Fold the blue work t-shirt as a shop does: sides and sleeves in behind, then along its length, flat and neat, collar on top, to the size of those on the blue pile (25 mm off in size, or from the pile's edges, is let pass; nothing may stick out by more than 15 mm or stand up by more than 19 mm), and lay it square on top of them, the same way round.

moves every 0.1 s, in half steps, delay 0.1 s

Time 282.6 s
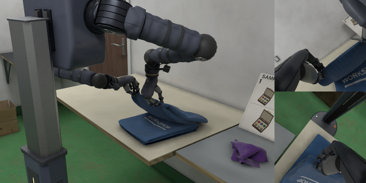C519 R523630578549581533433559454001t516535624i521552626m503550625r488547621l472549609e558554516 L497630618548581534433559454003t513467625i521449626m505447626r487452622l473451609e384590623

R480520487501502498500 L482520486
R482520486 L482520488
R481520484 L482522486500502500500
R484520486502500499500 L484520486501502498500
R484520488501500498500 L484520488
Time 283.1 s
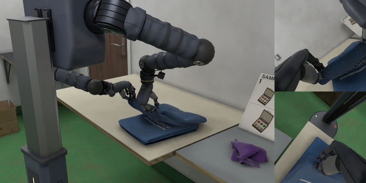C519 R518636575550580533434560455001t516535624i521552626m503550625r488547621l472549609e556558516 L492635614550580534434560455003t513467625i521449626m505447626r487452622l473451609e381591621

R484520488 L485520490
R484520488 L485520490
R485518490502502499500 L487520491501500498500
R490510492 L492512494
L497502497
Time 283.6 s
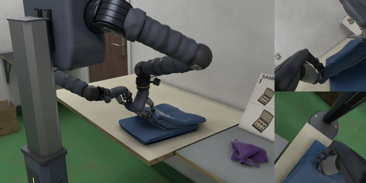C519 R514641572551579534434561457001t516535624i521552626m503550625r488547621l472549609e554561516 L488641611551579535435562456003t513467625i521449626m505447626r487452622l473451609e379592618

hold
R500500500
hold
R500500500
hold
R502500499
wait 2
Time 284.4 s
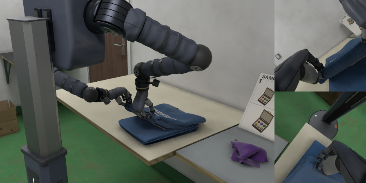C519 R514641572551579534434561457001t516535624i521552626m503550625r488547621l472549609e554561515 L488641611551579535435562456003t513467625i521449626m505447626r487452622l473451609e379592618

R500500500
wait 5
R492506494501500498500 L493508496500502500500
R487514489 L487516491
R485518490501498498500 L485518490502502499500
R485516490501500498500 L485518490501500498500
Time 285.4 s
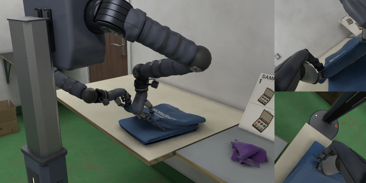C519 R513643570552578534435562457001t516535624i521552626m503550625r488547621l472549609e553563515 L487643610552578534434562457003t513466625i521449626m505447626r487452622l473451609e378592617

R485516490501500498500 L485518492501500498500
R487518489501500498500 L487516491
R489518491 L489516491501500498500
R489516491501500498500 L489518491
R487516491 L488518493
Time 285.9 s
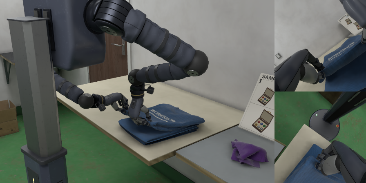C519 R509648568554577535436564457001t516535624i521552626m503550625r488547621l472549609e551567515 L483648607553577535436564458003t513466625i521449626m505447626r487452622l473451609e376593615

R488518493501502498500 L488518493501502498500
R488518493 L488518493e504502499
R490518492501500498500 L490518492501500498500
R490518492 L490518494
R490518492502500499500 L490518494502500499500
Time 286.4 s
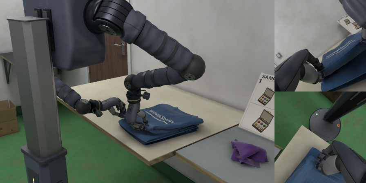C519 R506653566556575536438566459001t516535624i521552626m503550625r488547621l472549609e548571516 L480653606555575536437566459003t513466625i521449626m505447626r487452622l473451609e377594613

R492516494 L490516494501502498500
R492516494501502498500 L492516494
R493514496 L493514496
R493512496 L493514498502500499500
R495512495501500498500 L495512495
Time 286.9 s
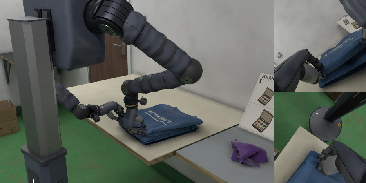C519 R504657564557574536438567460001t516535624i521552626m503550625r488547621l472549609e546574515 L478657604556574536437567460004t513466625i521449626m505447626r487452622l473451609e377595612

R495512495 L495512495
R495510495 L495512497499500498500
R497508497 L496512499
R498506499
L498506499
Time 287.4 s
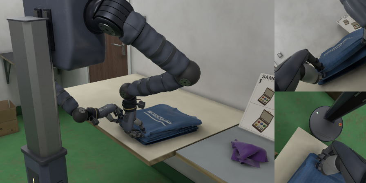C519 R503660564558573537439568460001t516535624i521552626m503550625r488547621l472549609e545576515 L477659604558573537439569461004t513467625i521448626m505447626r487451622l473451609e378595611

hold
hold
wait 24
R502500501 L501506502
R502498501t501515495i499492497m501499499r500504501l499504501 L503504503t503482494i499509497m499504498r500498500l499496501
R502498501t500502498i500505500m501509500r499514501l498510501 L503502503t502496498i500494501m499494499r500490500l498490501
